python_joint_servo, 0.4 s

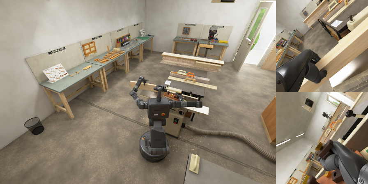R joints 60 100 -94 129 109 55 62, 430 -382 1011, 75 63 21, 64 -77 2, 0, tips 13 47 120, 21 45 124, 4 46 124, -13 46 121, -27 51 108. L joints 87 24 -47 72 60 -84 8, 655 136 1044, 5 -2 -100, -88 47 -5, 23, tips 16 -30 123, 15 -68 124, 4 -68 125, -13 -66 121, -28 -68 109. Torso joints 232. Base. Camera -1249 298 2289, 80 -1 -59, -2 -100 -1
right.servo_j([1.047, 1.752, -1.645, 2.256, 1.897, 0.952, 1.086])
right.gripper.move(0.000)
right.move_thumb(0.013, 0.047, 0.120)
right.move_index(0.021, 0.045, 0.124)
right.move_middle(0.004, 0.046, 0.124)
right.move_ring(-0.013, 0.046, 0.121)
right.move_little(-0.027, 0.051, 0.108)
left.servo_j([1.513, 0.427, -0.817, 1.259, 1.054, -1.463, 0.135])
left.gripper.move(0.023)
left.move_thumb(0.016, -0.030, 0.123)
left.move_index(0.015, -0.068, 0.124)
left.move_middle(0.004, -0.068, 0.125)
left.move_ring(-0.013, -0.066, 0.121)
left.move_little(-0.028, -0.068, 0.109)
torso.move(0.232)
base.move(0.000, 0.000, 0.000)

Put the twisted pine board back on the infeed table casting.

right.servo_j([1.049, 1.758, -1.640, 2.264, 1.909, 0.947, 1.093])
right.move_thumb(0.024, 0.089, 0.088)
right.move_index(0.017, 0.021, 0.109)
right.move_middle(0.006, 0.032, 0.115)
right.move_ring(-0.013, 0.047, 0.121)
right.move_little(-0.026, 0.052, 0.108)
left.servo_j([1.583, 0.525, -0.775, 1.299, 1.143, -1.531, 0.100])
left.gripper.move(0.009)
left.move_thumb(0.018, -0.073, 0.099)
left.move_index(0.020, -0.038, 0.111)
left.move_middle(0.005, -0.054, 0.119)
left.move_ring(-0.013, -0.060, 0.119)
